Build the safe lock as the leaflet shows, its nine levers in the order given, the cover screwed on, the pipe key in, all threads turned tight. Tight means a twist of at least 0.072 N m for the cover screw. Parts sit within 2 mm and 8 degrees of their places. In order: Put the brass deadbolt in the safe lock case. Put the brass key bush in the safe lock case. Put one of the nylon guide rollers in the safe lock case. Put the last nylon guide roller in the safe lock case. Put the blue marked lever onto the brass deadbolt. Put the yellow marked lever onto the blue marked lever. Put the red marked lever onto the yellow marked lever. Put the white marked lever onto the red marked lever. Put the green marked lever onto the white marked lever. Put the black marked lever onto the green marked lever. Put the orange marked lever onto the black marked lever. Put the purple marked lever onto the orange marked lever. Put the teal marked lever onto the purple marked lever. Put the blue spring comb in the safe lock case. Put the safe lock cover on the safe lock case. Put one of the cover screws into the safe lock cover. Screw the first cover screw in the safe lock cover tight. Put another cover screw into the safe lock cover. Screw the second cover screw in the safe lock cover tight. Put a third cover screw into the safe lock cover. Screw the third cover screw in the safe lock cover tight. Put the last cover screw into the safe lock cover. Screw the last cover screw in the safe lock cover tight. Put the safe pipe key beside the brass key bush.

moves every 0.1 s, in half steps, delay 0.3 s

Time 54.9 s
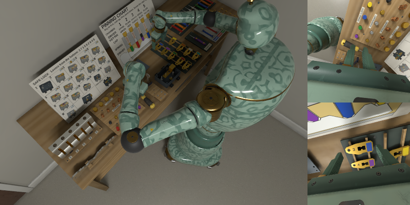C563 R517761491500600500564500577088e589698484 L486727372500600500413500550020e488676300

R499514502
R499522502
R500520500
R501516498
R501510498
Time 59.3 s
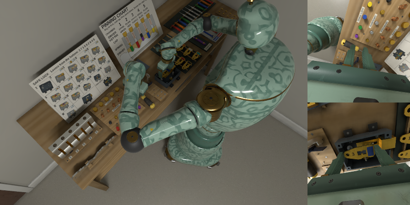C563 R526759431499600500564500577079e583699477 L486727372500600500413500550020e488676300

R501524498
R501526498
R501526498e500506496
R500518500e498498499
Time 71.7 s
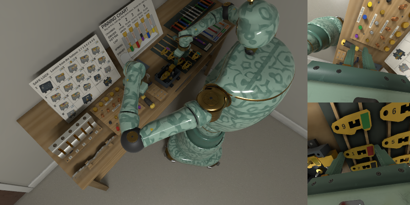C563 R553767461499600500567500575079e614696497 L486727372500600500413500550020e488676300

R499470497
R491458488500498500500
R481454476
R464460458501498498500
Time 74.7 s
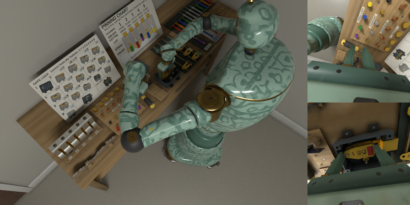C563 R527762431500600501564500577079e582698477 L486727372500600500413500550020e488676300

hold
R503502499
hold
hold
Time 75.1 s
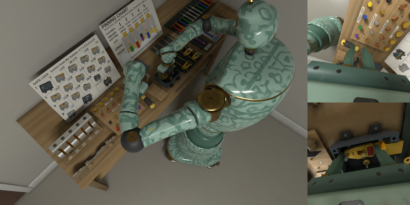C563 R527766431500600501564500577079e582700476 L486727372500600500413500550020e488676300

hold
R500500500501500498510
R500500500501500498504
R500492500
R499478497
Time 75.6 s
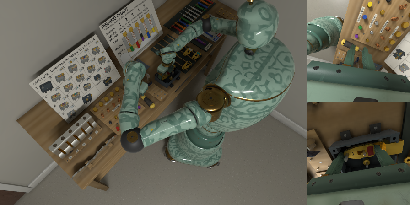C563 R527767431500600501564500577079e582701476 L486727372500600500413500550020e488676300

R503460504
R509448512
R525456529
R544476553
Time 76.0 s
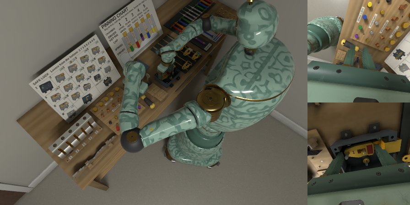C563 R527764431500600501564499577083e582699476 L486727372500600500413500550020e488676300

R561494572
R566498579
R568500580500500500500
R566500579
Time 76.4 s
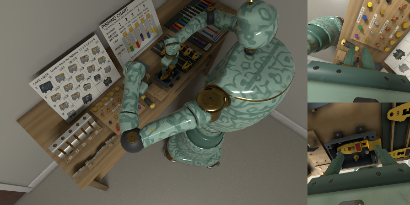C563 R533756439500600501564499577083e587694484 L486727372500600500413500550020e488676300

R566500579
R565500581
R565500578498500499500
R561500572
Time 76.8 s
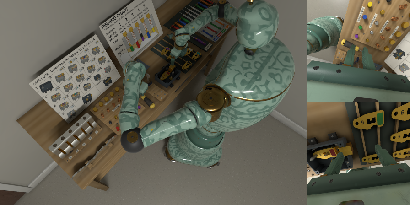C563 R547756457499600501564500577083e605692496 L486727372500600500413500550020e488676300

R555502566
R546506557
R536514542
R522524526
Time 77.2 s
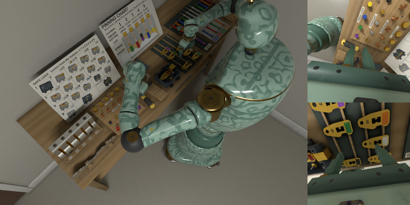C563 R561756473499600500564500577083e624689502 L486727372500600500413500550020e488676300

R511524513
R504512505
R502502501
hold
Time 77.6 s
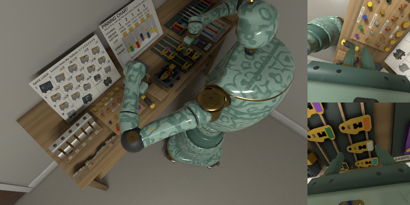C563 R567760481499600500564500577083e634688503 L486727372500600500413500550020e488676300

hold
R500510500500500500505
R500520500
R501522498
R501518498
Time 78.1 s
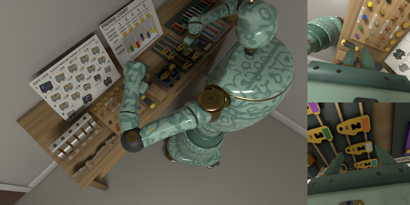C563 R567761481499600500564500577084e635689503 L486727372500600500413500550020e488676300

R500512500
R500508500
hold
hold
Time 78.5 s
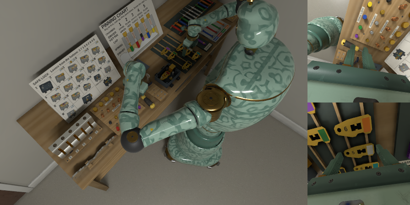C563 R567766481500600500564500577088e634691502 L486727372500600500413500550020e488676300

hold
hold
R500500500500500500482
hold
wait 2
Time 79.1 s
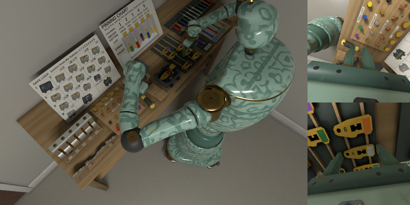C563 R567767481500600500564500577088e634691502 L486727372500600500413500550020e488676300

R501496498
R501484498
R499468497
R489456487
R479452472
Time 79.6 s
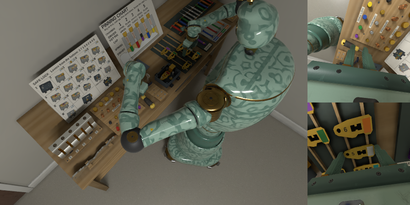C563 R567767481500600500564500577079e634691502 L486727372500600500413500550020e488676300

R462460452
R448472436
R440486426
R435494422
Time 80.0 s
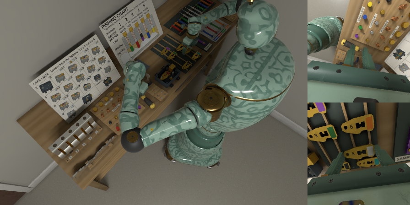C563 R565758478499600500564500577079e632688503 L486727372500600500413500550020e488676300

R435498419
R436498420
R436498420
R437500423
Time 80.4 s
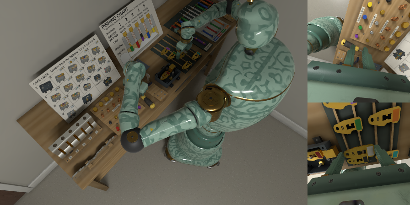C563 R553755463500600500564500577079e615690500 L486727372500600500413500550020e488676300

R442500427
R448500433
R455500444
R464502453
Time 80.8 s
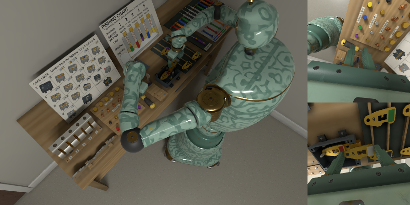C563 R539755447500600500564500577079e596692491 L486727372500600500413500550020e488676300

R474508468
R484514480502500501500
R492512489
R497504496
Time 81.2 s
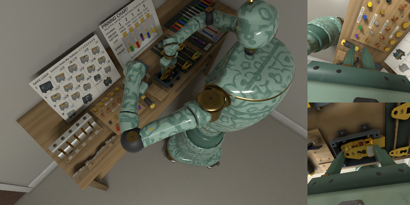C563 R529755434500600500564500577079e584694481 L486727372500600500413500550020e488676300

hold
hold
hold
hold
